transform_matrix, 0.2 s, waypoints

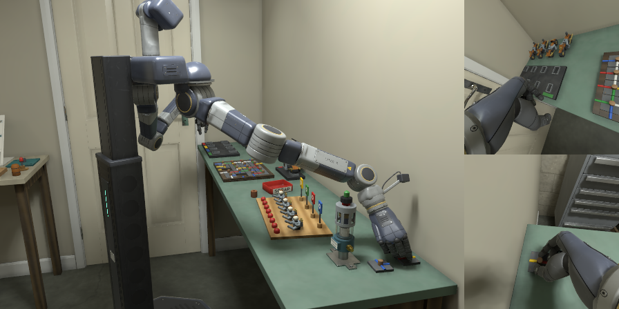R 413 -773 25, 44 -20 -87, -62 -78 -13, 7, tips 15 31 124, 16 63 125, 6 43 74, -10 40 66, -21 39 59. L 503 466 173, 1 0 -100, -91 -42 0, 20, tips 15 -22 125, 15 -72 126, 6 -44 74, -10 -40 66, -21 -40 59. Base. Camera -519 -1276 566, 55 79 -25, 82 -58 -2
right matrix: 0.653 -0.615 0.442 0.413 -0.597 -0.777 -0.199 -0.773 0.465 -0.134 -0.875 0.025; gripper: 0.007; thumb: 0.015 0.031 0.124; index: 0.016 0.063 0.125; middle: 0.006 0.043 0.074; ring: -0.010 0.040 0.066; little: -0.021 0.039 0.059
left matrix: 0.418 -0.908 0.005 0.503 -0.908 -0.418 0.001 0.466 0.002 -0.005 -1.000 0.173; gripper: 0.020; thumb: 0.015 -0.022 0.125; index: 0.015 -0.072 0.126; middle: 0.006 -0.044 0.074; ring: -0.010 -0.040 0.066; little: -0.021 -0.040 0.059
base: 0.000 0.000 0.000

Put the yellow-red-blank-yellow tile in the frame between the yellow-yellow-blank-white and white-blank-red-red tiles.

right matrix: 0.653 -0.616 0.441 0.413 -0.598 -0.776 -0.200 -0.773 0.466 -0.133 -0.875 0.025; gripper: 0.001; thumb: 0.015 0.035 0.124; index: 0.016 0.058 0.125; middle: 0.006 0.043 0.075; little: -0.021 0.040 0.059
left matrix: 0.419 -0.908 0.005 0.503 -0.908 -0.419 -0.001 0.466 0.003 -0.004 -1.000 0.173; thumb: 0.015 -0.023 0.125; index: 0.015 -0.071 0.126; middle: 0.007 -0.043 0.073; ring: -0.010 -0.040 0.065; little: -0.022 -0.040 0.059
